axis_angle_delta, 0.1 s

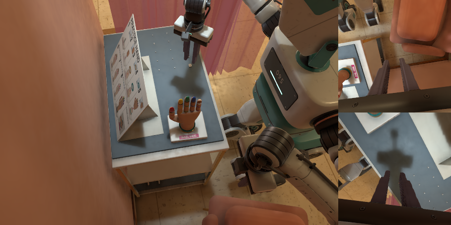R 392 -211 962, 0 0 -100, 74 -67 0, 24. L 370 282 1020, -1 0 -100, 6 100 0, 25. Base. Camera 594 402 1742, -8 -45 -89, -98 20 -1

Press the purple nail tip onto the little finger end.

right position: -1.0 -4.5 -3.5; rotation: -0.03 0.02 1.00 14.5
left position: 0.0 0.0 0.0; rotation: 0.99 -0.09 -0.06 0.1
base: 0.0 0.0 0.0
